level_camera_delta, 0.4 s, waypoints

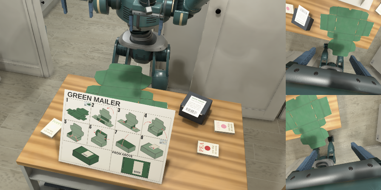R -257 654 1185, 0 100 0, -98 0 19, 110. L 46 646 1053, 0 100 0, -98 0 19, 110. Base. Camera 1895, 4 70 71, 100 -5 0

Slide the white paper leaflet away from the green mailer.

R501499501500500500500 L501499501500500500500 B515486500
